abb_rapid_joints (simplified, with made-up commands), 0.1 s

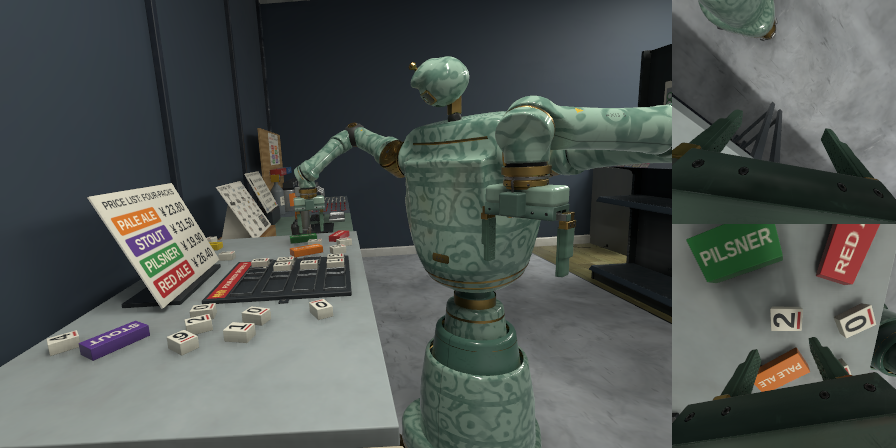R joints 41 115 -55 123 118 -73 -29, 291 -501 925, 0 0 -100, -89 46 1, 68. L joints 116 80 -99 119 135 -116 77, 401 387 1003, 0 -1 -100, 0 100 -1, 110. Torso joints 285. Base. Camera 968 714 1188, -54 -83 -18, -83 55 -7
T_ROB_R: MoveAbsJ [40.8,114.9,-54.6,123.3,118.3,-72.8,-29.0], v10, fine, tool0;
T_ROB_R: g_MoveTo 67.8;
T_ROB_L: MoveAbsJ [115.8,80.4,-98.5,119.0,134.9,-116.3,77.5], v10, fine, tool0;
T_ROB_L: g_MoveTo 110.0;
Set_torso [284.8];
Set_base [0.0,0.0,0.0];

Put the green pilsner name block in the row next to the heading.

T_ROB_R: MoveAbsJ [38.5,117.4,-55.8,119.1,120.6,-69.6,-18.5], v200, fine, tool0;
